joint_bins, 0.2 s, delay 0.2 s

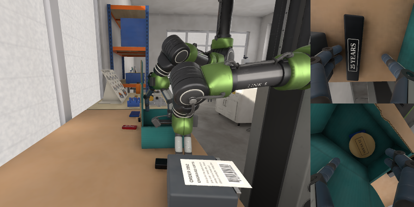R joints -30 -8 106 -39 -91 -102, 411 -113 111, 0 0 -100, -61 79 0, 98, tips 0 -58 145, 12 57 146, -12 57 147. L joints -14 -5 87 40 -86 82, 390 74 16, 0 0 -100, -29 -96 0, 86, tips 0 52 146, 12 -51 146, -12 -51 147. Torso joints 808. Base. Camera 555 440 271, -23 -95 -22, -97 23 1

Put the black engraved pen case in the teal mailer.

152 119 140 129 117 145 177 128 131 128 128 126 128 128 126 128 128 127 129 128 128 128 154 128 125 128 128 133 128 128 133 128 128 128 128 128
